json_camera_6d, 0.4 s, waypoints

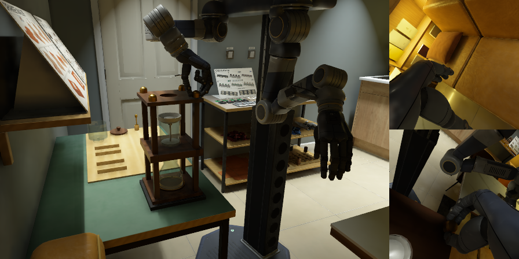R 5 -119 872, -1 95 32, 96 -8 26, 18, tips 14 29 124, 24 62 125, 6 62 125, -10 43 56, -22 41 51. L 331 90 718, 0 95 31, 21 -31 93, 96, tips 15 12 123, 21 -106 124, 4 -106 125, -13 -107 122, -28 -104 102. Base. Camera 547, 0 -95 -32
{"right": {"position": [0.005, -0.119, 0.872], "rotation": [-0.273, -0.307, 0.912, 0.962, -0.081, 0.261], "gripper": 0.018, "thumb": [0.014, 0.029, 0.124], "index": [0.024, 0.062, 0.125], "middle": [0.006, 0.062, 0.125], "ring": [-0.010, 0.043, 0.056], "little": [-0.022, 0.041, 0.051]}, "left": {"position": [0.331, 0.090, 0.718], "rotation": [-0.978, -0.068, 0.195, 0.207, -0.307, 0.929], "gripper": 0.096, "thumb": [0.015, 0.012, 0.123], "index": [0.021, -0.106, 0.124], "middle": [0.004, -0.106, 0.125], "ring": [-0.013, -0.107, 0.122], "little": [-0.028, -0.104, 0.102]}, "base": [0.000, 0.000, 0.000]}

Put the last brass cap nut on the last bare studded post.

{"right": {"position": [0.006, -0.119, 0.873], "rotation": [0.478, -0.272, 0.835, 0.879, 0.157, -0.451], "gripper": 0.003, "thumb": [0.016, 0.043, 0.120], "index": [0.023, 0.056, 0.123], "middle": [0.006, 0.056, 0.122], "ring": [-0.010, 0.043, 0.056], "little": [-0.022, 0.041, 0.051]}, "left": {"position": [0.331, 0.090, 0.719], "rotation": [-0.977, -0.067, 0.201, 0.212, -0.312, 0.926], "gripper": 0.096, "thumb": [0.015, 0.012, 0.123], "index": [0.021, -0.106, 0.124], "middle": [0.004, -0.106, 0.125], "ring": [-0.013, -0.107, 0.122], "little": [-0.028, -0.104, 0.102]}, "base": [0.000, 0.001, 0.000]}
